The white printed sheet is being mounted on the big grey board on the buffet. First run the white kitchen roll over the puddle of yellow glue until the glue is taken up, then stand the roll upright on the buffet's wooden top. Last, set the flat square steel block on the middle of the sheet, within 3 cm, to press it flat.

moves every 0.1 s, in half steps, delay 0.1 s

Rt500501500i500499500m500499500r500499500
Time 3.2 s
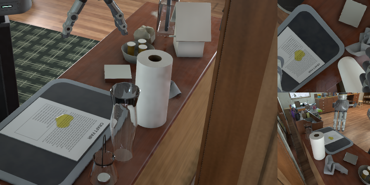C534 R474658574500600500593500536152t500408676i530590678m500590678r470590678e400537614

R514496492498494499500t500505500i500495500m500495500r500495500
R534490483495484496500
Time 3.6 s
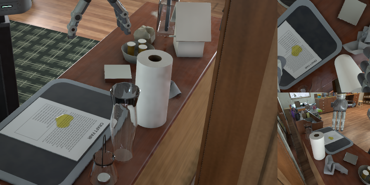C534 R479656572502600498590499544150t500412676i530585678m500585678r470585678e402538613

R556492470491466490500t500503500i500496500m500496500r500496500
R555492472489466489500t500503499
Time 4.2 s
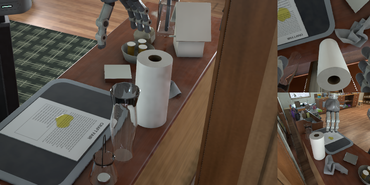C534 R500654561515598490563498577140t500418677i530581679m500581679r470581679e409543606

R556498470491468490500t500511502i500494501m500494501r500494501
R553500473492474493500t500498499i500502499m500502499r500502499
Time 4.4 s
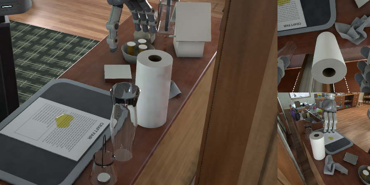C534 R505654558518598489555499583137t500419677i530579679m500579679r470579679e411544605

R537500480494482493500t500496498i500502499m500502499r500502499
Rt500494498
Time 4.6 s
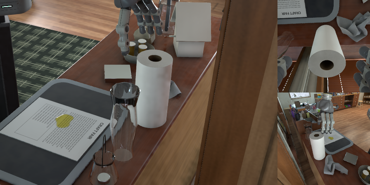C534 R510654555521597489547500588133t500422678i530578679m500578679r470578679e413547602

R500498500
hold
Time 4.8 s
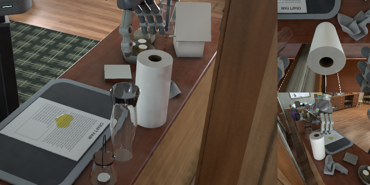C534 R511654555523597488546500589139t500418676i530580678m500580678r470580678e414548601

Rt500501500i500499500m500499500r500499500
R512502496t500502500
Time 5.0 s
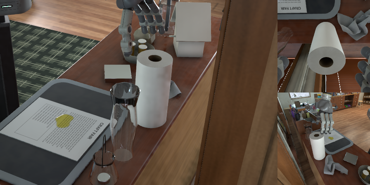C534 R511654555523597488546500589139t500418676i530580678m500580678r470580678e414547601

R529504492t500510502i500495501m500495501r500495501
R543518488t500504500i500496500m500496500r500496500
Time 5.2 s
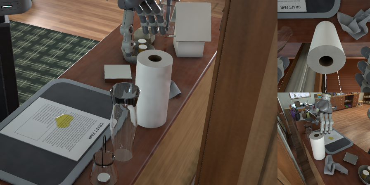C534 R513654554523597488546500589137t500419676i530580678m500580678r470580678e414548601

R551534485t500507502i500496501m500496501r500496501
R538550489t500516503i500491502m500491502r500491502
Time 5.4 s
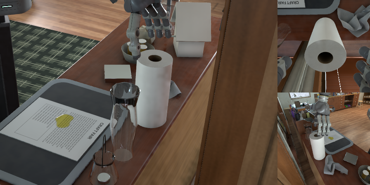C534 R518657553523597488546500589129t500424677i530576679m500576679r470576679e418551599

R517562496t500499500i500499500m500499500r500499500
R504564500t500507500i500495500m500495500r500495500
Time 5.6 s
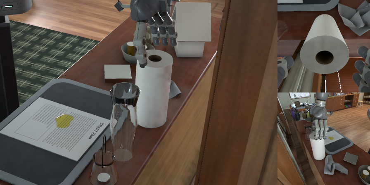C534 R522663551522597488546500589120t500430679i530573680m500573680r470573680e423556597

R499560502t500492498i500504499m500504499r500504499
R499550502t500494498i500503499m500503499r500503499
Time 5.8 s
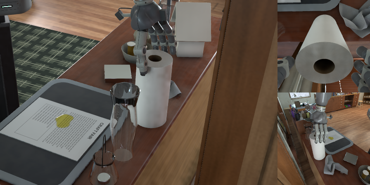C534 R522672551523597488546500589119t500430678i530571679m500571679r470571679e426560595

R498538499t500493498
R498524499
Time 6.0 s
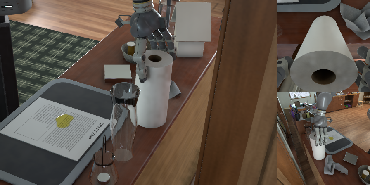C534 R522675552523597488546500589126t500425677i530574679m500574679r470574679e427561595

hold
hold
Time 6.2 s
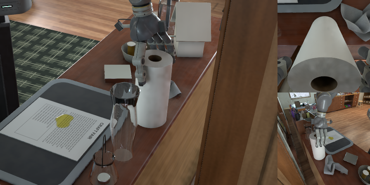C534 R522677551523597488546500589128t500423676i530575678m500575678r470575678e427562594

hold
hold
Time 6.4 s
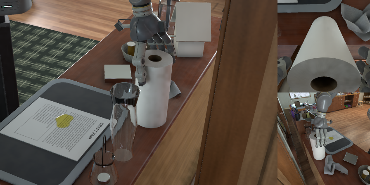C534 R522677551523597488546500589129t500423676i530575678m500575678r470575678e427562594

Rt500506500i500496500m500496500r500496500
Rt500513500i500489500m500489500r500489500
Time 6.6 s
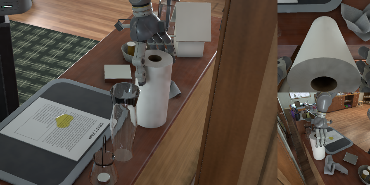C534 R522677551523597488546500589129t500423676i530575678m500575678r470575678e427562594

Ri500489500m500489500r500489500
Ri500489500m500489500r500489500
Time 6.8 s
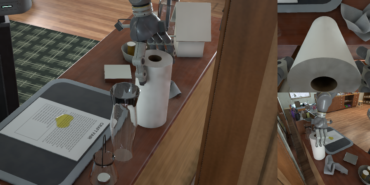C534 R522677551523597488546500589111t500432676i530567678m500567678r470567678e427562594

Rt500504500i500489500m500489500r500489500
Rt500492500i500488500m500501500r500488500
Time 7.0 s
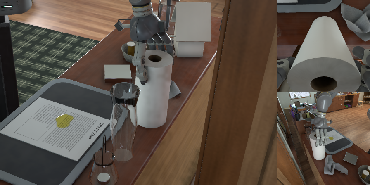C534 R522677551523597488546500589108t500434676i530563678m500565678r470563678e427562594

Ri500488500r500488500
Ri500488500r500501500
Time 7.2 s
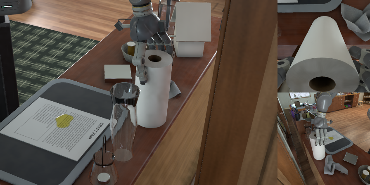C534 R522677551523597488546500589110t500430676i530555678m500564678r470556678e427562594

Rt500510500i500499500m500495500r500499500
Rt500526500i500496499m500487500r500494499
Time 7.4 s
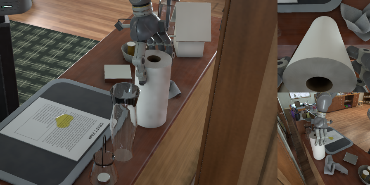C534 R522677552523597488546500589116t500426676i530551678m500566678r470554678e427562594

Rt500538498i500491499m500481500r500485499
Rt500534498i500485499m500484500r500482499
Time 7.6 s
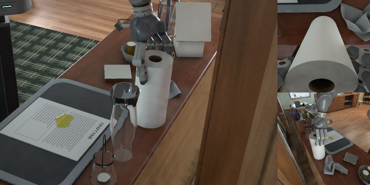C534 R522677551523597488546500589103t500434676i530553678m500561678r470556678e427562594

R499494502t500534497i500479498m500479499r500477498
R497476501i500478498m500478499r500476498e496488511
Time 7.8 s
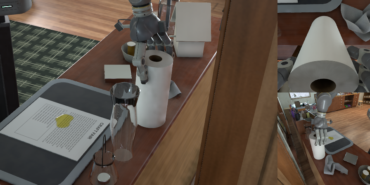C534 R522677551523597488546500589098t500438676i530552678m500560678r470554678e427562594

R488458498t500532496i500478497r500478497
R456458492t500532496i500481497r500481498
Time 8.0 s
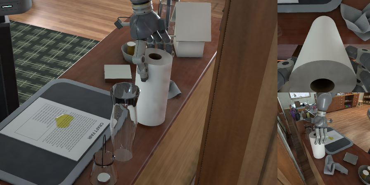C534 R522674551523597488546500589092t500440676i530548678m500555678r470549678e427561595

R423470484
R404484481
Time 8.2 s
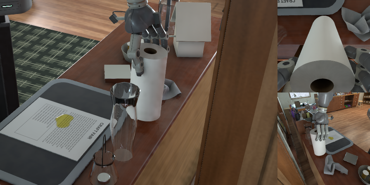C534 R516670550523597488546500589088t500442676i530547678m500553678r470547678e423557596

R398494481
R398500481
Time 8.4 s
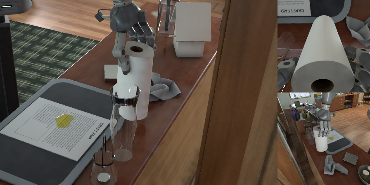C534 R505669548524596488546500589086t500443676i530546678m500552678r470546678e416551596

R399500479
R398498481
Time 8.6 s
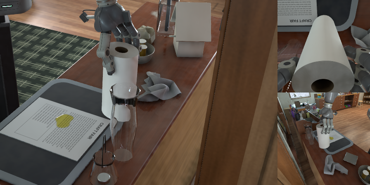C534 R494669546524596488546500589085t500443676i530546678m500552678r470545678e409547596

R396498480
R396498480
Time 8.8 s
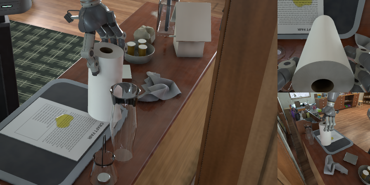C534 R482669544524596488546500589085t500444676i530546678m500552678r470545678e402543596

R400500482
R406502482
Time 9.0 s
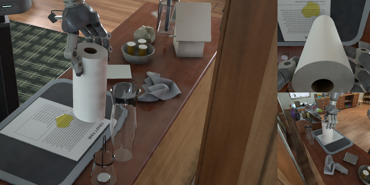C534 R468669542524596488546500589085t500444676i530546678m500552678r470545678e392539597

R418504484e464486510
R438510488
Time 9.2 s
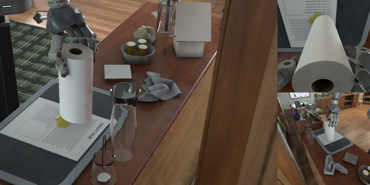C534 R461669541524596488546500589085t500444676i530546678m500552678r470545678e390538598

R458514493
R478510496
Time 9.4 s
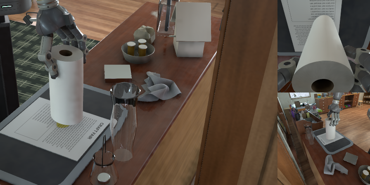C534 R455671540524596488546500589085t500444676i530546678m500552678r470545678e387537598

hold
hold
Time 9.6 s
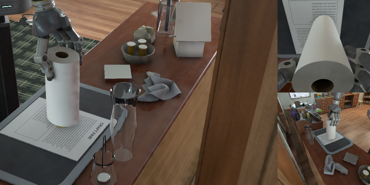C534 R453672539523596488546500589085t500444676i530546678m500552678r470545678e386537598

hold
R502508501498500493500
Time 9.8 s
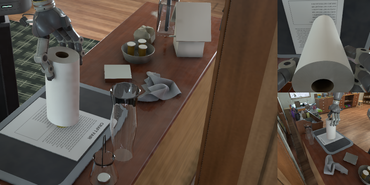C534 R453672539523597488546500589085t500444676i530546678m500552678r470545678e386537598

R503514499499500487500
R499512497499500491500
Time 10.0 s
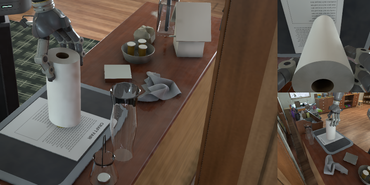C534 R454673539526596488546499589085t500444676i530546678m500552678r470545678e386537597

R499508497
R500506500
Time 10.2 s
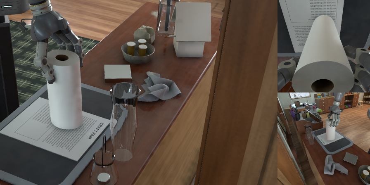C534 R454674539529595487546498589085t500444676i530546678m500552678r470545678e385537596

R500506500
R499502497
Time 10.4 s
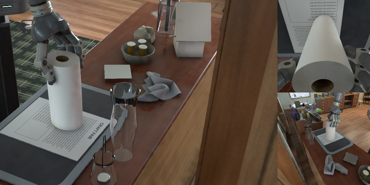C534 R454675539529595487546498589085t500444676i530546678m500552678r470545678e385538595

R497502497
R497502497
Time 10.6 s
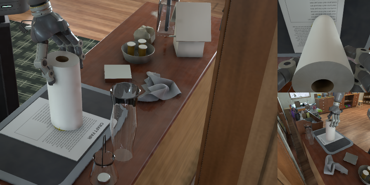C534 R454675538529595487546498589085t500444676i530546678m500552678r470545678e385538595

R497502497
R497502497498500499500
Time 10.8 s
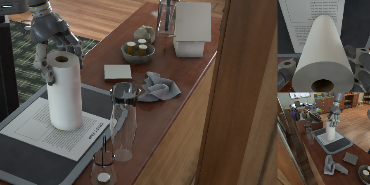C534 R453675538529595488546498589085t500444676i530546678m500552678r470545678e385538595

hold
R496494500
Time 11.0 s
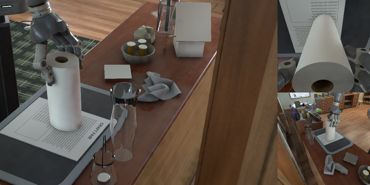C534 R453675538529595487546498589084t500444676i530546678m500552678r470545678e385538594

R488488504
R477486511
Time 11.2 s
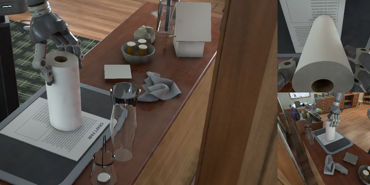C534 R452674538529595487546498589085t500444676i530546678m500552678r470545678e383537596

R467488515
R468498518
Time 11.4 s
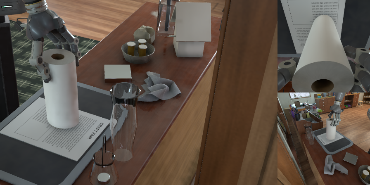C534 R450673540529595487546498589085t500444676i530546678m500552678r470545678e382536597

R474508514
R484510509
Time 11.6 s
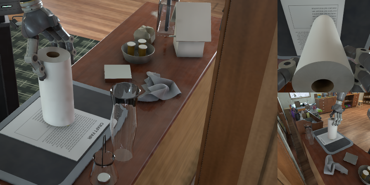C534 R446673541529595487546498589085t500444676i530546678m500552678r470545678e380535599

R492508504
R498504499
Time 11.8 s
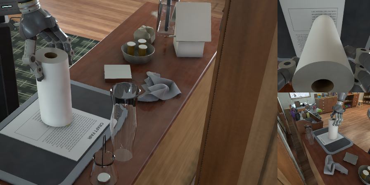C534 R445675542529595487546498589085t500444676i530546678m500552678r470545678e379535599

R501504498
R499502497
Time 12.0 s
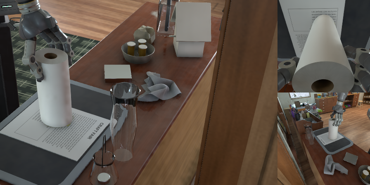C534 R445675542529595487546498589085t500444676i530546678m500552678r470545678e379535598

R497502497
R498502495
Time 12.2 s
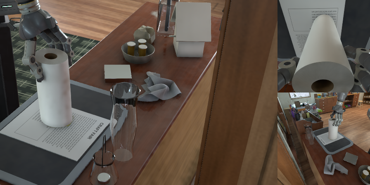C534 R445675542529595487546498589084t500444676i530546678m500552678r470545678e379535598

R498502495
R498496493
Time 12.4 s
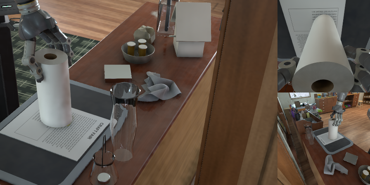C534 R445675541529595487546498589084t500444676i530546678m500552678r470545678e379535598

R504488489
R514486475
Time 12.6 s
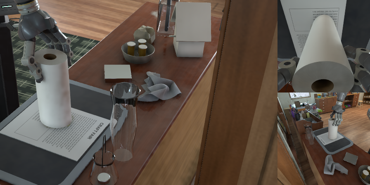C534 R445674540529595487546498589084t500444676i530546678m500552678r470545678e379535598

R520492463
R524502460
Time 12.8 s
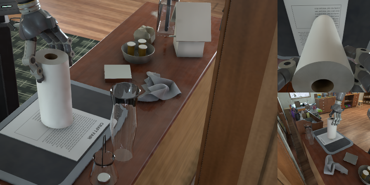C534 R446673537529595487546498589084t500444676i530546678m500552678r470545678e380536597

R523506468
R515506482
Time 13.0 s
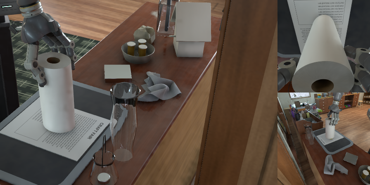C534 R449674533529595487546498589084t500444676i530546678m500552678r470545678e381537594

R505506491
R501504496
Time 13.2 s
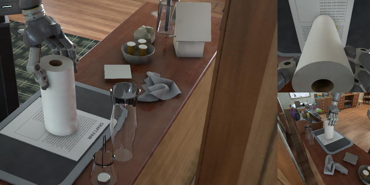C534 R450675531529595487546498589084t500444676i530546678m500552678r470545678e383539592

R501502498
R503502499
